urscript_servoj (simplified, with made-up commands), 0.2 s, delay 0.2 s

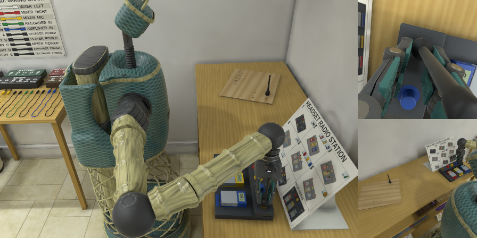R joints 115 79 74 118 -91 -104 -49, 588 -499 77, -1 -21 -98, -100 6 0, 24. Torso joints 512. Base. Camera 388 -1216 901, -9 82 -57, 100 8 -5
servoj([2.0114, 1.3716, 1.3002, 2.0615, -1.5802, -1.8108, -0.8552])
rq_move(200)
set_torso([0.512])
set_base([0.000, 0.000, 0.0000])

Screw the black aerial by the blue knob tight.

servoj([2.0152, 1.3431, 1.2822, 2.0130, -1.5374, -1.8357, -0.5762])
rq_move(222)
set_base([0.000, 0.000, 0.0004])
